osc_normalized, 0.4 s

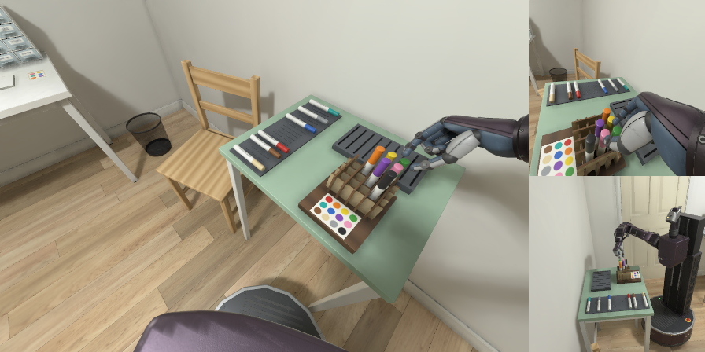R 413 -166 166, -10 46 -88, 97 23 1, 11, tips 13 23 104, 13 56 106, 5 36 62, -9 34 56, -18 32 50. Base. Camera 122 18 409, 59 18 -79, 28 -96 0

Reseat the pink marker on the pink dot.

[-0.001, -0.003, -0.005, 0.000, 0.000, 0.000, 0.73, 0.000, 0.000, 0.000, 0.000, 0.000, 0.000, 0.000, 0.000, 0.000, 0.000, 0.000, 0.000, 0.000, 0.000, 0.000, 0.000, 0.000, 0.000]
